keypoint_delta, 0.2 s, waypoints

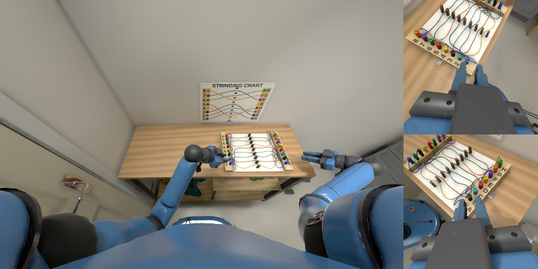R 563 654 350, -57 61 54, 67 -4 75, 20. L 119 628 324, 68 68 27, 37 0 -93, 21. Base. Camera 1597, 0 80 60, 100 0 0

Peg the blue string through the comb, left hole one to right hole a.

R488478490516504518525508509 L502477491494505509489505507 B500500500
